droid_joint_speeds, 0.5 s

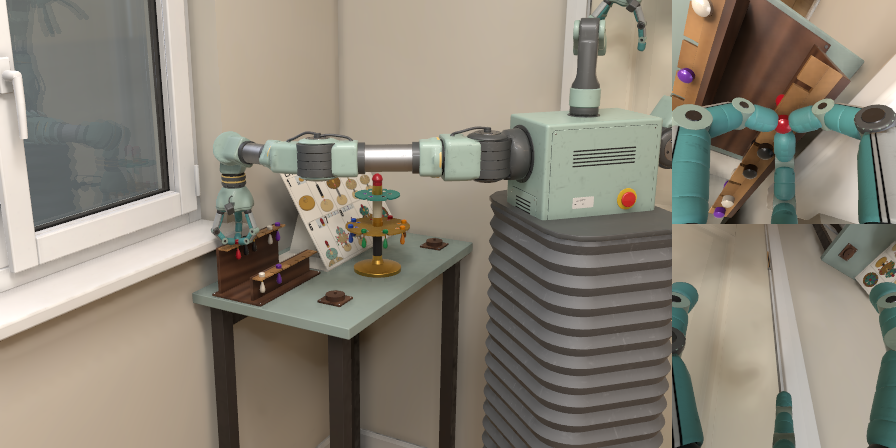R joints 2 146 75 101 -80 132 155, 206 -160 616, 42 0 -91, 65 70 30, 142, tips 0 -82 147, 71 41 147, -71 41 147. L joints 90 78 -94 50 -120 105 43, 376 729 123, 0 0 -100, -25 97 0, 10, tips 0 13 132, 12 -7 132, -10 -5 132. Torso joints 393. Base. Camera -1546 959 729, 93 -24 -28, -25 -97 -2

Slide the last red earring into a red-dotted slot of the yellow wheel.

[0.00, 0.00, 0.00, 0.00, 0.00, 0.00, 0.00, 0.00, 0.000, 0.000, 0.000, 0.000, 0.000, 0.000, 0.000, 0.000, 0.000, 0.05, 0.06, 0.00, 0.12, -0.06, 0.06, 0.04, 1.00, 0.000, -0.002, -0.002, -0.002, 0.002, 0.000, 0.000, 0.000, 0.000, 0.000, 0.000, 0.000, 0.000]
